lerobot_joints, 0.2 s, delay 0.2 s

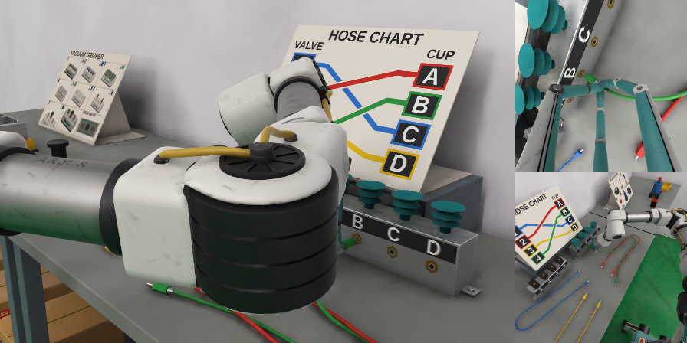R joints 100 72 -82 114 -115 75 52, 644 -330 863, 57 -9 -82, -81 11 -57, 0, tips 0 -1 196, 7 0 200, -5 1 200. Torso joints 202. Base. Camera -21 -803 1230, 69 67 -29, 70 -71 1
{"j1.pos": 100.5, "j2.pos": 71.7, "j3.pos": -81.6, "j4.pos": 113.7, "j5.pos": -115.2, "j6.pos": 75.2, "j7.pos": 52.0, "grip.pos": 0, "thumb_x.pos": 0.0, "thumb_y.pos": -1.3, "thumb_z.pos": 195.8, "index_x.pos": 6.8, "index_y.pos": -0.5, "index_z.pos": 200.3, "middle_x.pos": -5.3, "middle_y.pos": 1.2, "middle_z.pos": 200.2, "t1.pos": 201.7, "forward.pos": 0.0, "left.pos": 0.0, "turn_left.pos": 0.0}

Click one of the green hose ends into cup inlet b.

{"j1.pos": 99.5, "j2.pos": 71.9, "j3.pos": -81.5, "j4.pos": 115.3, "j5.pos": -119.5, "j6.pos": 73.2, "j7.pos": 55.8, "grip.pos": 44, "thumb_x.pos": 0.0, "thumb_y.pos": 31.2, "thumb_z.pos": 178.3, "index_x.pos": -43.5, "index_y.pos": -25.3, "index_z.pos": 165.0, "middle_x.pos": 45.0, "middle_y.pos": -26.5, "middle_z.pos": 164.1, "t1.pos": 201.7, "forward.pos": 0.0, "left.pos": -0.1, "turn_left.pos": 0.0}
